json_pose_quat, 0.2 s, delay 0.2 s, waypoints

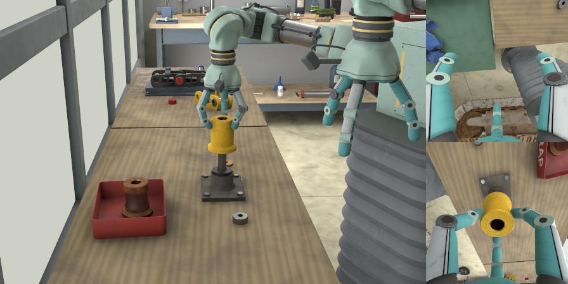R 393 -364 1038, -1 0 -100, 44 -90 0, 50, tips 0 -35 146, 31 17 146, -26 15 145. L 422 151 1173, 0 0 -100, 0 -100 0, 142, tips 0 82 147, 71 -41 147, -71 -41 147. Base. Camera 1002 746 1448, -44 -83 -34, -89 46 0
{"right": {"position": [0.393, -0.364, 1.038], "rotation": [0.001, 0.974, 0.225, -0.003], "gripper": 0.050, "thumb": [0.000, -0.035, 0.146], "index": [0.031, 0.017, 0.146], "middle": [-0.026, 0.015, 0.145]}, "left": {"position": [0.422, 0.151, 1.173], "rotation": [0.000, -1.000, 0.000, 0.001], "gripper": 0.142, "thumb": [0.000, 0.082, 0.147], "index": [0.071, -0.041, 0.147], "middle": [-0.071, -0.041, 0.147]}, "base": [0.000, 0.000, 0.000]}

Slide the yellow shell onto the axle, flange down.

{"right": {"position": [0.391, -0.363, 0.990], "rotation": [0.000, 0.974, 0.229, 0.001], "gripper": 0.035, "thumb": [0.000, -0.002, 0.130], "index": [-0.008, -0.010, 0.119], "middle": [0.007, -0.004, 0.125]}, "left": {"position": [0.421, 0.152, 1.172]}, "base": [0.000, 0.000, 0.001]}
